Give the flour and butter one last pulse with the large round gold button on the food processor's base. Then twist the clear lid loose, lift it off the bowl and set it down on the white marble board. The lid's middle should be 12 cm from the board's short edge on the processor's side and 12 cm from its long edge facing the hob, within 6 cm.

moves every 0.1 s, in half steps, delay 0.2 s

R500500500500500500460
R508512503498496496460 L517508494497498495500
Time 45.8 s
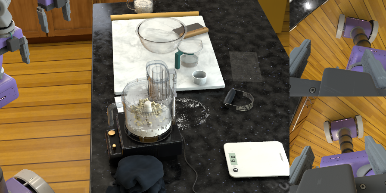C539 R393720552500600500435500424094e320675557 L415726628500600500435500424094e353668669

R521532507496490488460 L544520485492494488500
R535550512495484480500 L571532476488488479500
R545562513495480476460 L590540471485486474500
R548568516493478472460 L599540471483484470500
R551570517492476470460 L600538472480484470500
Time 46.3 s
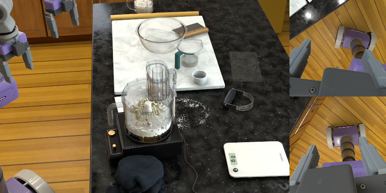C539 R398728554510599498442504419067e318675557 L426731624511599494440502420094e355669668

R549570518492476470460 L599534475479486468500
R549572518493476472460 L596532477479486468500
R552572519493476472460 L594528478478486469500
R552570519492476470500 L591524481478488469500
R549570518492476470500 L587522486478488469500
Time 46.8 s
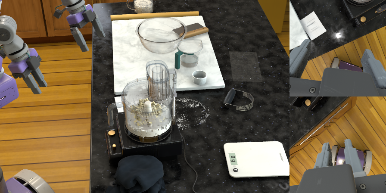C539 R411746558535594496463510408019e318675555 L451740617538590480451502413094e365670664

R549570518493476472500 L581518489478488469500
R550568520495478471500 L577514489476490470500
R550570520494478470500 L572512491476492470500
R549570522492476470500 L567510496476492470500
R547570523493476472500 L561504497476492470500
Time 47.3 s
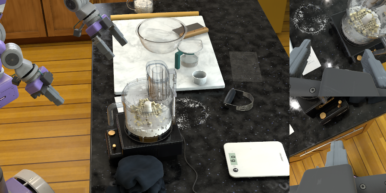C539 R425765563558581500485510402000e325679556 L473745613562571468460495409094e374672661

R552572523493476472500 L555502502474494470500
R557574521492476470500 L548500503474494470500
R563572520491480473500 L542500508474494470500
R565568519493484477500 L535496507476496470500
R559558515495488485500 L525494510479496475500
